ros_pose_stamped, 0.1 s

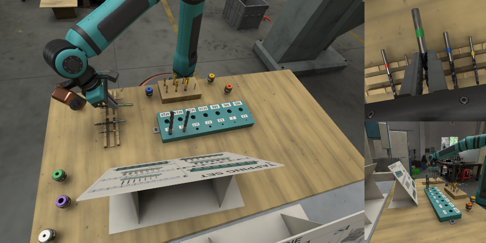R 282 -415 76, 9 36 -93, 97 -24 0, 9. Camera 751 -438 627, -46 33 -83, 45 89 11
pose: {position: {x: 0.2817, y: -0.4147, z: 0.0757}, orientation: {x: -0.773, y: -0.606, z: -0.147, w: 0.117}}
gripper: {position: 0.0086}

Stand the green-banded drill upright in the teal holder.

pose: {position: {x: 0.2980, y: -0.3541, z: 0.1068}, orientation: {x: -0.796, y: -0.601, z: -0.052, w: 0.039}}
gripper: {position: 0.0004}
